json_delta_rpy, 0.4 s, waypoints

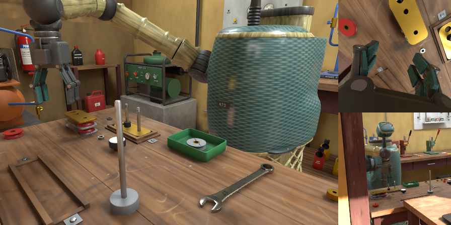R 736 -158 927, 0 0 -100, -74 68 0, 76. Camera 880 506 1075, -60 -74 -30, -77 63 0

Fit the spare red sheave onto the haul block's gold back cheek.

{"arm": {"position": {"x": 97.0, "y": -106.7, "z": -8.8}, "rotation": {"roll": -0.4, "pitch": -0.3, "yaw": 7.9}}}
